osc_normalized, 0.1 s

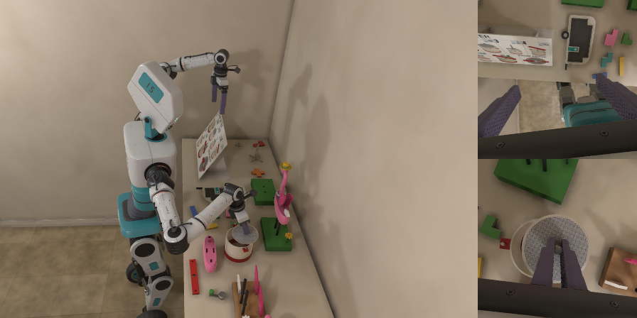R 400 -411 174, 35 -1 -94, -2 -100 0, 11. L 413 152 516, 0 0 -100, 0 -100 0, 128. Base. Camera -132 -1407 1343, 34 75 -57, 93 -34 11

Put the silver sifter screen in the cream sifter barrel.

[-0.010, 0.052, 0.019, -0.007, -0.006, 0.023, 0.99, 0.000, 0.000, 0.000, 0.000, 0.000, 0.000, -1.00, 0.000, 0.000, 0.000]
